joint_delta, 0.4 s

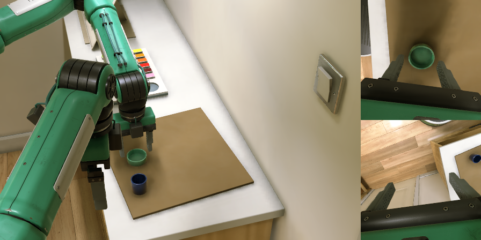R joints 116 56 -86 120 -64 104 -112, 438 -246 328, 0 0 -100, 0 100 0, 110. L joints 100 37 -113 115 90 -71 -3, 506 142 51, 0 1 -100, 98 18 0, 67. Torso joints 532. Camera 505 -909 974, 9 78 -62, 99 -13 -1

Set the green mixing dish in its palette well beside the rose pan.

L500503499501499500498500
